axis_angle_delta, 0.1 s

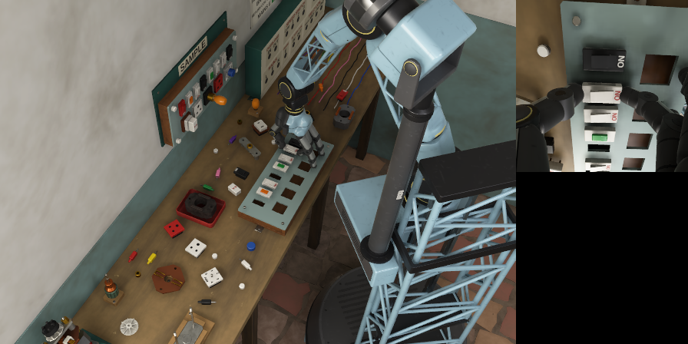R 463 272 860, 0 0 -100, -67 -74 0, 41, tips 0 -34 175, 30 97 176, 0 31 178, -30 94 176. Camera -799 734 2347, 61 -17 -77, -26 -97 1

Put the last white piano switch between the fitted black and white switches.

position: 0.0 0.0 0.0; rotation: 0.24 -0.93 0.29 0.1; gripper: 3.9; thumb: 0.0 -0.1 0.0; index: 0.0 0.0 0.0; middle: 0.0 0.0 0.0; ring: 0.0 0.0 0.0
